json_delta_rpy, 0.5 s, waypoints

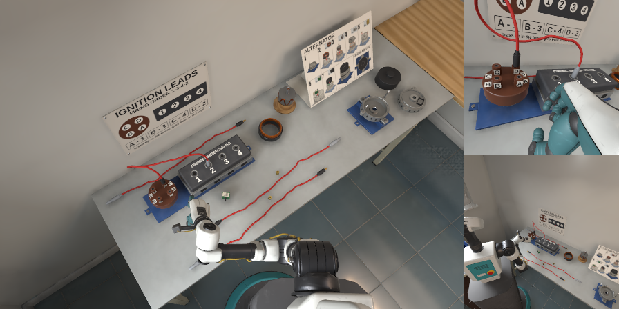R 401 -408 114, 42 -9 -90, 0 -99 10, 18, tips 17 23 106, 17 70 108, 7 44 74, -10 40 66, -22 39 59. Base. Camera 216 -63 1374, 1 -43 -90, -100 -2 -1

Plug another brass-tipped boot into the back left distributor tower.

{"arm": {"position": {"x": -4.0, "y": 2.4, "z": 2.5}, "rotation": {"roll": -0.1, "pitch": -0.1, "yaw": 0.0}, "thumb": {"thumb_x": -0.4, "thumb_y": -0.4, "thumb_z": -0.3}, "index": {"index_x": -0.1, "index_y": -0.1, "index_z": 0.0}, "middle": {"middle_x": -0.4, "middle_y": 0.2, "middle_z": -0.6}, "ring": {"ring_x": 0.0, "ring_y": -0.1, "ring_z": 0.0}, "little": {"little_x": 0.4, "little_y": 0.1, "little_z": -0.6}}, "base": {"forward": -32.9, "left": 35.8, "turn_left": -10.8}}
